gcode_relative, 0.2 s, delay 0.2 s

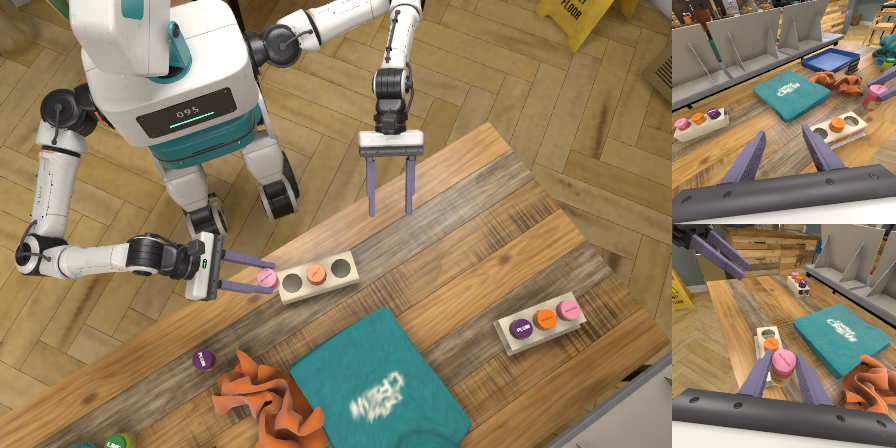R 525 35 157, 32 73 -61, 91 -41 0, 43. L 490 333 199, 77 -28 -57, -33 -94 0, 67. Base. Camera 791 96 1220, -29 11 -95, 36 93 0

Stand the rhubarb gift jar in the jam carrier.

T1 G91 G1 X0.0 Y2.4 Z0.4 A0.0 B0.0 C0.0 S33.2
T2 G91 G1 X0.3 Y0.6 Z0.1
